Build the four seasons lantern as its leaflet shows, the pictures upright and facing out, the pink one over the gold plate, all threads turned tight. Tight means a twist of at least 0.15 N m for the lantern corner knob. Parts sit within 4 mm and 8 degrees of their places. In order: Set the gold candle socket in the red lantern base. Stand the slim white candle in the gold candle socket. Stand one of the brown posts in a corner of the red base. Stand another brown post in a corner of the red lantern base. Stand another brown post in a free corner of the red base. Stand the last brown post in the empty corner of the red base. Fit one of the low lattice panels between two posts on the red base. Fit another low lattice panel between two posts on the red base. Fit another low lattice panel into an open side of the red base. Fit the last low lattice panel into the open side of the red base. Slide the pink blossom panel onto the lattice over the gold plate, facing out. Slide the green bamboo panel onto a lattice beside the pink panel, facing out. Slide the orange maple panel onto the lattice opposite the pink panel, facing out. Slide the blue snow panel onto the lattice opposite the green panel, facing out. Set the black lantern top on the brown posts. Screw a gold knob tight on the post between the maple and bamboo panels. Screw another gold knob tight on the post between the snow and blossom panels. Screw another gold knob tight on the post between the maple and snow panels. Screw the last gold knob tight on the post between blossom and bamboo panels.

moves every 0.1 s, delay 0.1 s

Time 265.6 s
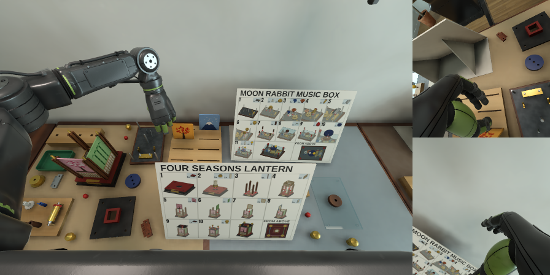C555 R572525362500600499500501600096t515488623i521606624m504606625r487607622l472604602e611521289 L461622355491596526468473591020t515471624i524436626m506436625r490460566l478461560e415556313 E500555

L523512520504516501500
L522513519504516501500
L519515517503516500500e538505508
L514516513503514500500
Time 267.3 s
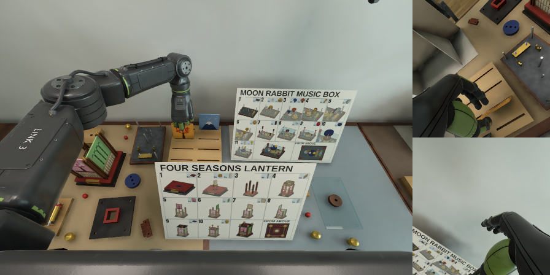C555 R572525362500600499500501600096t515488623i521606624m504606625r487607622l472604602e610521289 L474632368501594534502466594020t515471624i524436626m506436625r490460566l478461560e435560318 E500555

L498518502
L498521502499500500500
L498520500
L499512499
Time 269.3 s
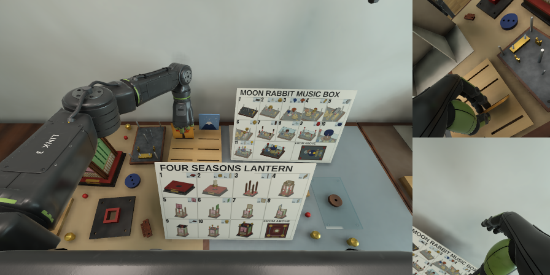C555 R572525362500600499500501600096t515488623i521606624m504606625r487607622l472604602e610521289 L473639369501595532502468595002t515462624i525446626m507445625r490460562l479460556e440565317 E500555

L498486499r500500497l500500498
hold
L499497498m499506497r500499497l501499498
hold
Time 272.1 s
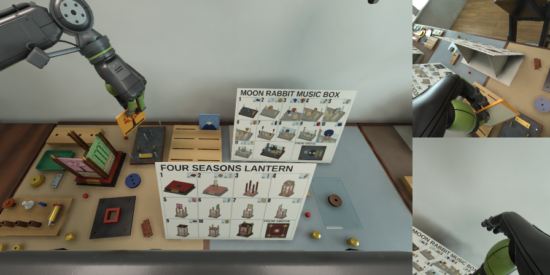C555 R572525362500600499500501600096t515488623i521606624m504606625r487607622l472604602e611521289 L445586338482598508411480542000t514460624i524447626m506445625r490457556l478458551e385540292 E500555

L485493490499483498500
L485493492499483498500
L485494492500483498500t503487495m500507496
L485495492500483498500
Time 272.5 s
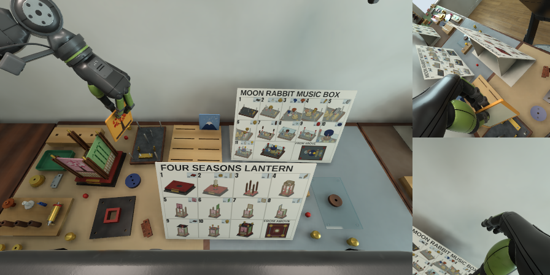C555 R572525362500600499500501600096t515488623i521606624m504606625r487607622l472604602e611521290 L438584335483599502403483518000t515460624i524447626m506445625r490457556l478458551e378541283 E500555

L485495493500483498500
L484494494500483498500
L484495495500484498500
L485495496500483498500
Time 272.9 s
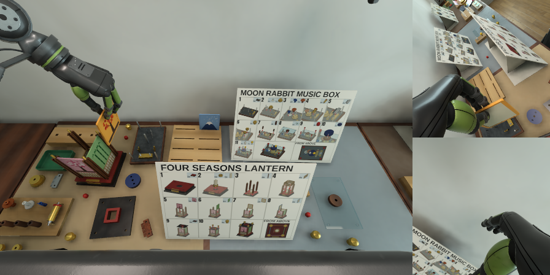C555 R572525362500600499500501600096t515488623i521606624m504606625r487607622l472604602e611521290 L432582332486599498401486493000t515460624i524447626m506445625r490457556l478458551e373542274 E500555

L485495497500483498500
L485495498500483498500
L485496498500483498500
L485496498501483498500
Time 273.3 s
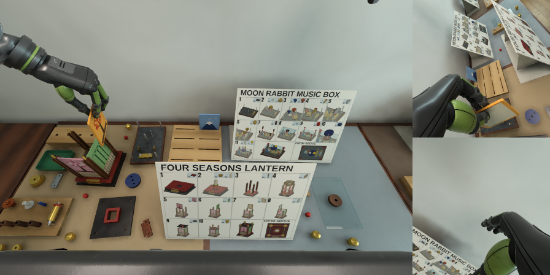C555 R572525362500600499500501600096t515488623i521606624m504606625r487607622l472604602e611521290 L426581332490599495405489471000t515460624i524447626m506445625r490457556l478458551e371543268 E500555

L485496499501483498500
L485497501501483498500
L485497502501484498500
L485497502501483498500
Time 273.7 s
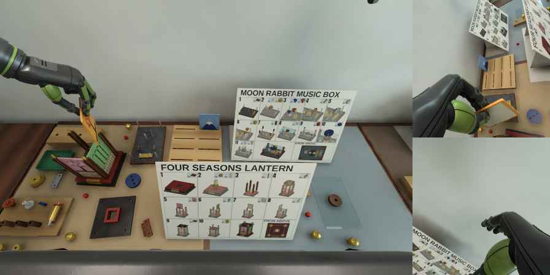C555 R572525363500600499500501600096t515488623i521606624m504606625r487607622l472604602e611521290 L419579332495600494417493445000t515460624i524447626m506445625r490457556l478458551e368544258 E500555

L485497503501483499500
L485498504502483499500
L485498504502483499500
L485498504502483498500
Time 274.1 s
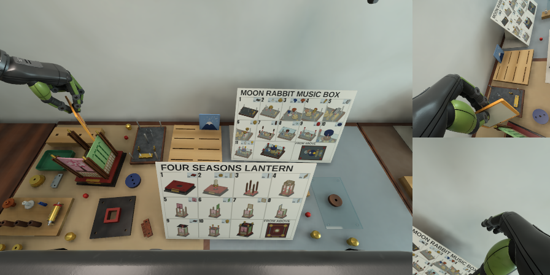C555 R572525363500600499500501600096t515488623i521606624m504606625r487607622l472604602e611521290 L412579334498600496433495426000t515460624i524447626m506445625r490457556l478458551e367545253 E500555

L485499505502483498500
L486500506502483499500
L486500506502483499500
L486500506502483499500
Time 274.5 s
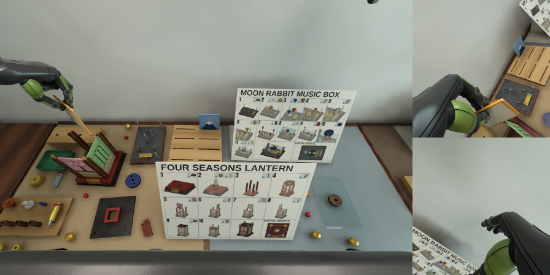C555 R572525363500600499500501600096t515488623i521606624m504606625r487607622l472604602e611521290 L406579337501600498454499411000t515460624i524447626m506445625r490457556l478458551e366545249 E500555

L485501507502483499500
L485503508502483500500
L486505508502483500500
L486507508502483499500
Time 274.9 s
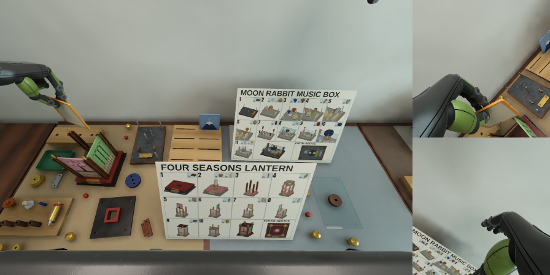C555 R572525363500600499500501600096t515488623i521606624m504606625r487607622l472604602e611521290 L399581341502600501479502402000t515460624i524447626m506445625r490457556l478458551e366546247 E500555

L486511508502483499500
L486515507502484500500
L490519505502488500500
L494520503501492500500
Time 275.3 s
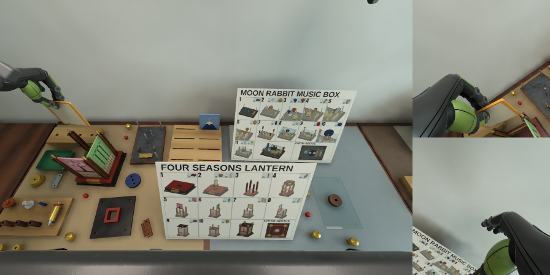C555 R572525363500600499500501600096t515488623i521606624m504606625r487607622l472604602e611521290 L394587344503600505501505400000t515460624i524447626m506445625r490457556l478458551e366546247 E500555

L497513501501495501500
hold
hold
hold
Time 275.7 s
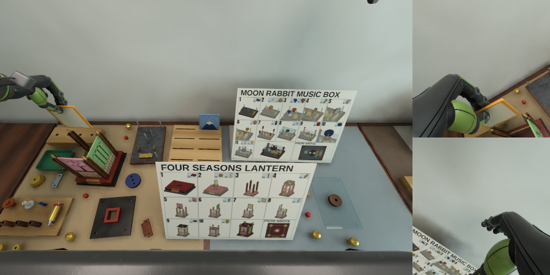C555 R572525363500600499500501600096t515488623i521606624m504606625r487607622l472604602e611521290 L393591345502600505505505400000t515460624i524447626m506445625r490457556l478458551e366547247 E500555

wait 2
L502499499
hold
L502498499
hold
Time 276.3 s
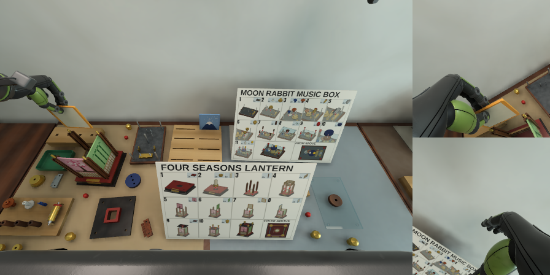C555 R572525363500600499500501600096t515488623i521606624m504606625r487607622l472604602e611521290 L393591345502600505505505400000t515460624i524447626m506445625r490457556l478458551e366547247 E500555

hold
L500503499498501499500
L499508500497502498500
L500513500
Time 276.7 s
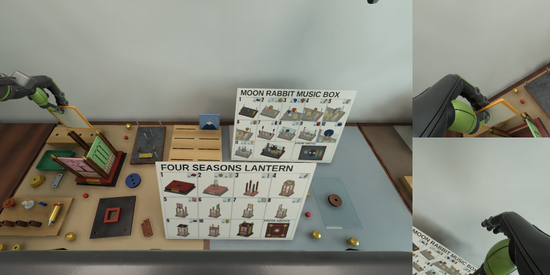C555 R572525363500600499500501600096t515488623i521606624m504606625r487607622l472604602e611521290 L393593345503600503504503400000t515460624i524447626m506445625r490457556l478458551e366547248 E500555

L501515499499500499500
L501510498
hold
hold
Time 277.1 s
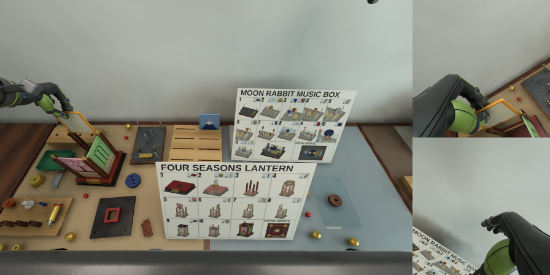C555 R572525363500600499500501600096t515488623i521606624m504606625r487607622l472604602e611521290 L393597345504600502504502400000t515460624i524447626m506445625r490457556l478458551e366547248 E500555

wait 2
L500498500
hold
L500498500
hold
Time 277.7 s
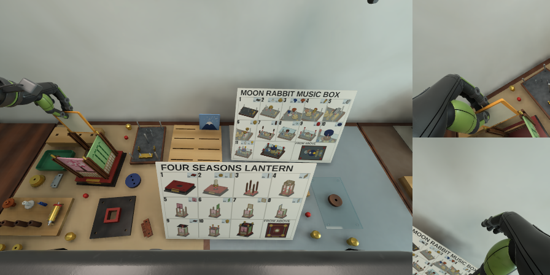C555 R572525363500600499500501600096t515488623i521606624m504606625r487607622l472604602e611521290 L393597345504600502504502400000t515460624i524447626m506445625r490457556l478458551e366547248 E500555

L500498499
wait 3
L501499499
L501501499
L501505499
L501508498
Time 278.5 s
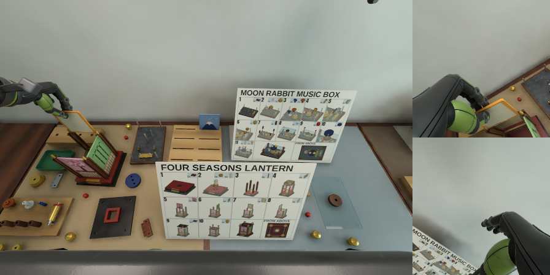C555 R572525363500600499500501600096t515488623i521606624m504606625r487607622l472604602e611521290 L392598345504600502504502400000t515460624i524447626m506445625r490457556l478458551e366547248 E500555

L501506498
hold
hold
hold
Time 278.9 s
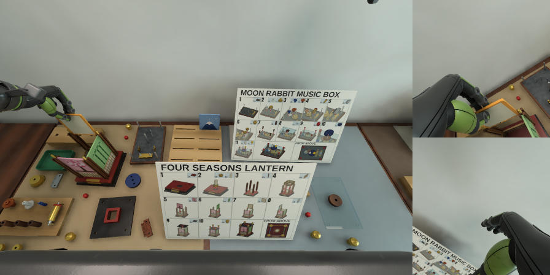C555 R572525363500600499500501600096t515488623i521606624m504606625r487607622l472604602e611521290 L393600345504600502504502400000t515460624i524447626m506445625r490457556l478458551e366547248 E500555

L500512499
L500525500
L501531499
L501531499
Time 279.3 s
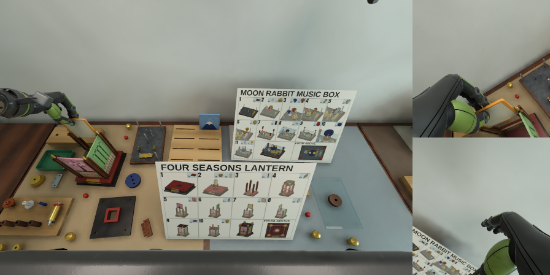C555 R572525363500600499500501600096t515488623i521606624m504606625r487607622l472604602e611521290 L392609345504600502504502400000t515460624i524447626m506445624r490457556l478458551e366548249 E500555

L501531499
L501530499
L500525499
L500518499
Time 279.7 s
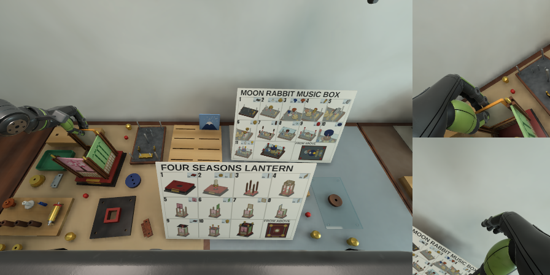C555 R572525363500600499500501600096t515488623i521606624m504606625r487607622l472604602e611521290 L392621345504600502504502400000t515460624i524447626m506445624r490457556l478458551e366550251 E500555

L501509499
hold
hold
Lt503490496i498505498m500505497
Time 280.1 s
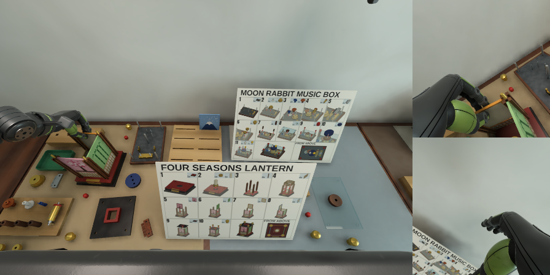C555 R572525363500600499500501600096t515488623i521606624m504606625r487607622l472604602e611521290 L392624345504600502504502400000t515460624i524447626m506445624r490457556l478458551e367551253 E500555

Lt501497499i499502499m500502499
Lt500501500i500499500m500499500
Lt500503500i500497500m500497500
Lt500505500i500495500m500495500
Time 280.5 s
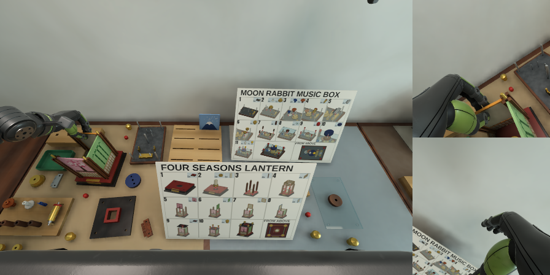C555 R572525363500600499500501600096t515488623i521606624m504606625r487607622l472604602e611521290 L392624345504600502504502400003t515463624i524445626m506444624r490457556l478458551e367551253 E500555

Lt500508500i500490499m500492500r500501502l501502502
Lt500506501i500492500m500495501r500502506l500501503
Li500496500r500502506l500502505
Lt500501500r500500502
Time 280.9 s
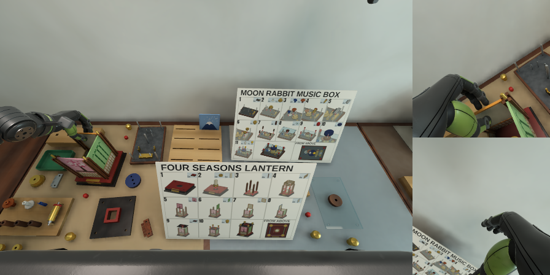C555 R572525363500600499500501600096t515488623i521606624m504606625r487607622l472604602e611521290 L392624345504600502504502400018t515470625i524436625m507437625r490459561l478460555e367551253 E500555

Lr500500502
Lr500499503l501500502
hold
Lr500500502l501500502
L500496499
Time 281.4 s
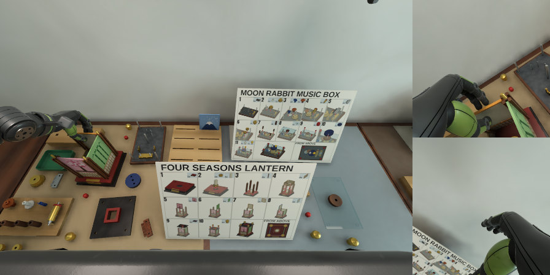C555 R572525363500600499500501600096t515488623i521606624m504606625r487607622l472604602e611521290 L392624345504600502504502400018t515470624i524437625m507437625r490459564l479461558e367551253 E500555

L500482499r500501501l500500501
L502468499t500501500i500499500m500499500
L508465501501500501500
L516469503501501501500
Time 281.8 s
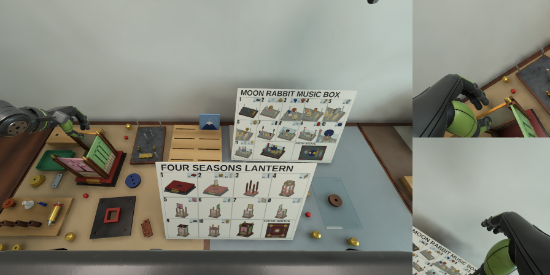C555 R572525363500600499500501600096t515488623i521606624m504606625r487607622l472604602e611521290 L393616345504600502504502400019t515470624i524436625m507437625r490460566l478461559e366549251 E500555

L529475508501501501500
L540481512502500500500
L547488514502500500500e506500532
L549492515502501501500
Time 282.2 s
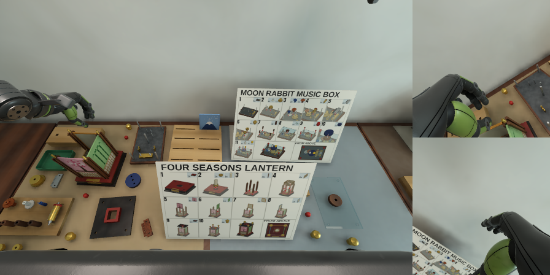C555 R572525363500600499500501600096t515488623i521606624m504606625r487607622l472604602e611521290 L404607349503600504503504400020t515471624i524436625m507436625r490460566l478461559e367550256 E500555

L550495515502501501500
L551499514502501500500
L550501514503501500500
L549501514e522505541
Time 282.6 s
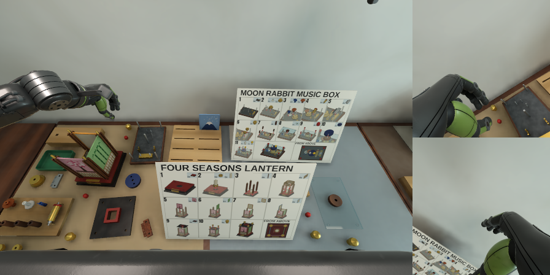C555 R572525363500600499500501600096t515488623i521606624m504606625r487607622l472604602e611521290 L427606357502600508502507400020t515471624i524436625m507436625r490460566l478461559e374552276 E500555

L549502514502500501500e524503541
L549503514503500501500
L549505514
L549502514502501500500
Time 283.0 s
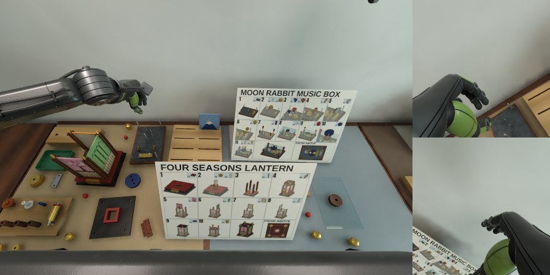C555 R572524362500600499500501600096t515488623i521606624m504606625r487607622l472604602e610521290 L448607363501599511502511401020t515471624i524436625m507436625r490460566l478461559e386553293 E500555

L548504514502501500500
L548506514503501500500e539507531
L548507514e542506529
L547509514503500501500e542508525
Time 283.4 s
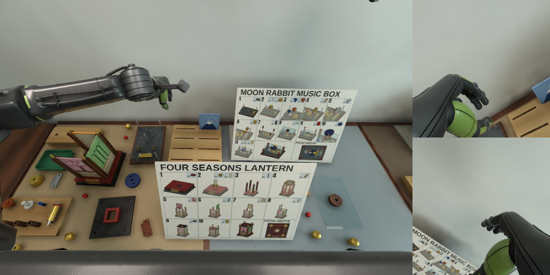C555 R572525362500600499500501600096t515488623i521606624m504606625r487607622l472604602e611521289 L469610370501599514500514401020t515471624i524436625m507436625r490460566l478461559e402557306 E500555

L547512513e545513522
L546515513503501500500e545513518
L542518512503501500500e543512514
L538522511
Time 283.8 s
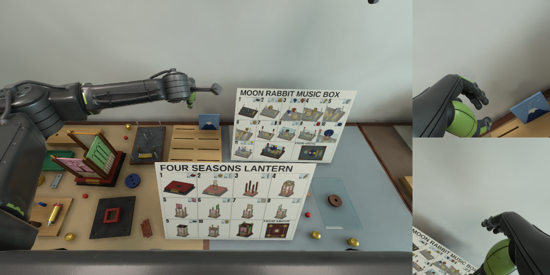C555 R572525362500600499500501600096t515488623i521606624m504606625r487607622l472604602e610521289 L489616377500599517500517401020t515471624i524436625m507436625r490460566l478461559e421562314 E500555

L530525508502500500500
L522526506
L512525503502501500500
L505521501502501500500
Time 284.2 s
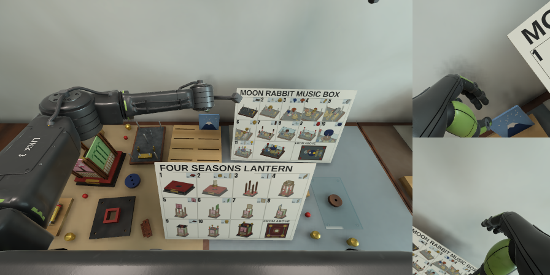C555 R572525362500600499500501600096t515488623i521606624m504606625r487607622l472604602e610521289 L500626381500598519499519402020t515471624i524436625m507436625r490460566l478461559e431567316 E500555

L501513499
hold
hold
hold
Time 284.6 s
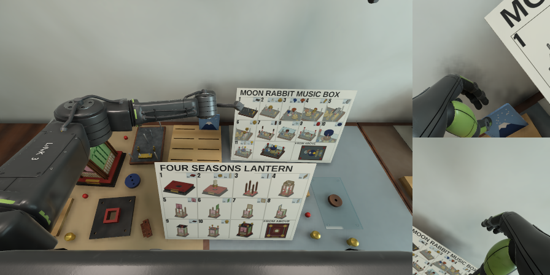C555 R571525362500600499500501600096t515488623i521606624m504606625r487607622l472604602e610521289 L502632381500598520499520402020t515471624i524436625m507436625r490460566l478461559e434571315 E500555

hold
hold
L497499500
hold
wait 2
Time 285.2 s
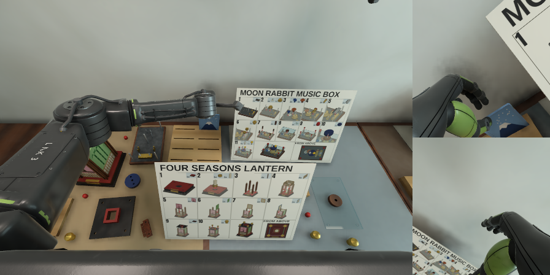C555 R571525362500600499500501600096t515488623i521606624m504606625r487607622l472604602e610521289 L502632381500598520499520402020t515471624i524436625m507436625r490460566l478461559e433571315 E500555

L499508501
L499518503e507507498
L499523502e510510498
L499520501501499500500e508510497
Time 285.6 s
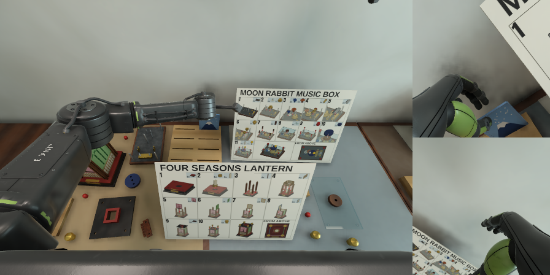C555 R571525362500600499500501600096t515488623i521606624m504606625r487607622l472604602e610521289 L501637383500598520499520402020t515471624i524436625m507436625r490460566l478461559e436574314 E500555

L499512499
L499503499
hold
Lt500495500i500505500m500505500
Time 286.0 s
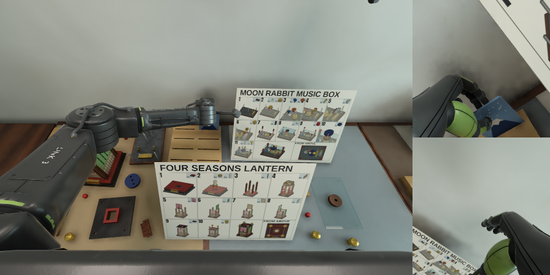C555 R571525362500600499500501600096t515488623i521606624m504606625r487607622l472604602e610521289 L501642383499598521499521402020t515471624i524436625m507436625r490460566l478461559e437576314 E500555

hold
Li500505500m500505500
Lt500496500i500505500m500505500
Lt500496500i500505500m500505500
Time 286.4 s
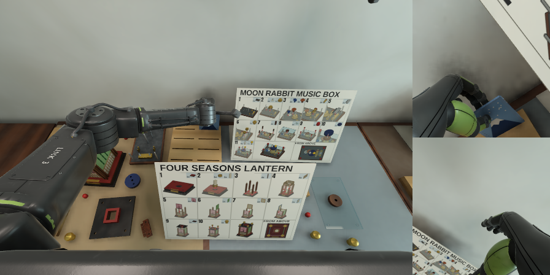C555 R571525362500600499500501600096t515488623i521606624m504606625r487607622l472604602e610521289 L501642383499598521499521402008t515465624i524442625m507442626r490460566l478461559e437576314 E500555

Lt500496500i499505500m500506500
Lt500496500i499506500m500505500
Lt500498499i499501499m500502499
Lt501492497i499503498m499503497r500500499l501500499
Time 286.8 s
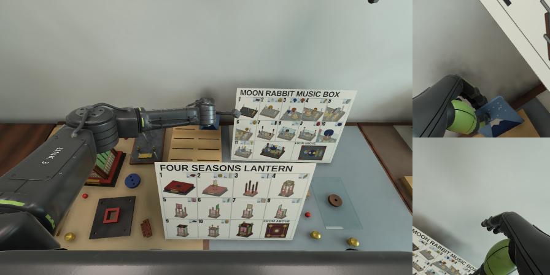C555 R571525362500600499500501600096t515488623i521606624m504606625r487607622l472604602e610521289 L501642383499598521499521402002t515463625i524447626m507447626r490460566l478461559e437576314 E500555

Lt502487495i499504497m499505496r500500497l501500497
L499498499t502486495i499506498m499506497
L499493499r500500497l501500497
L499488499t501488496r500500497
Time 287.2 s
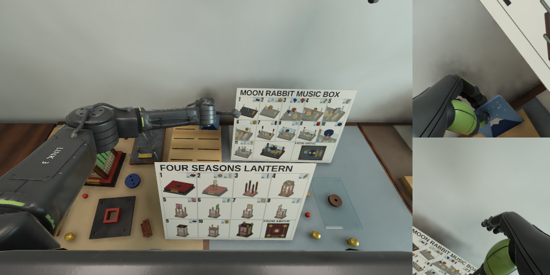C555 R571525362500600499500501600096t515488623i521606624m504606625r487607622l472604602e610521289 L501641383499598521499521402000t515461624i524447625m506446625r490460562l479461556e436575314 E500555

L499485499m500507497l500500498
L499486499r500500497l500500498
L499491499
Lr500499497l500499498
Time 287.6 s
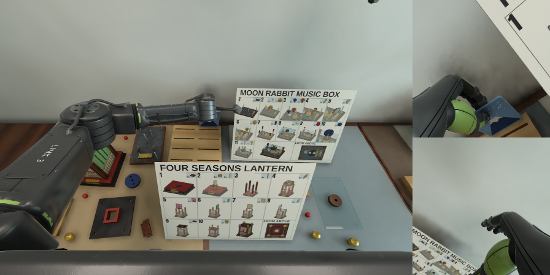C555 R571525362500600499500501600096t515488623i521606624m504606625r487607622l472604602e610521289 L501636383499598521499521402000t515462624i523447625m507447625r490460559l479461554e435573314 E500555

L499499499
hold
L498497498500501500500m499505497r500499499l500499499
L490486496500505500500
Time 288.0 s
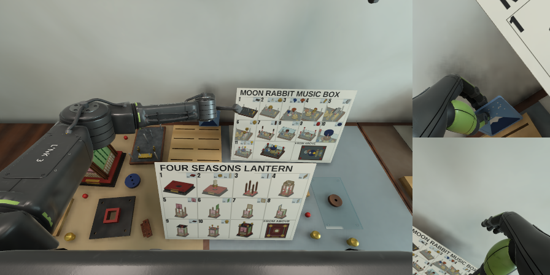C555 R571525362500600499500501600096t515488623i521606624m504606625r487607622l472604602e610521289 L501636383499598521499521402000t515462624i523447625m507447625r490459557l478459552e435573314 E500555

L481474492500510499500
L469468488500514499500r500499499l500499499e451476495
L460469484500516500500e444473489
L455471482500517500500e443473483
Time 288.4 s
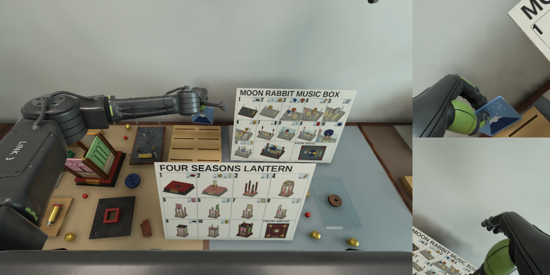C555 R571525362500600499500501600096t515488623i521606624m504606625r487607622l472604602e610521289 L492626379503598521484521404000t515462624i523447625m506447625r490458556l478458551e422567313 E500555

L453473481499517500500
L453474481499517500500
L453475481499517500500
L453477480499517500500
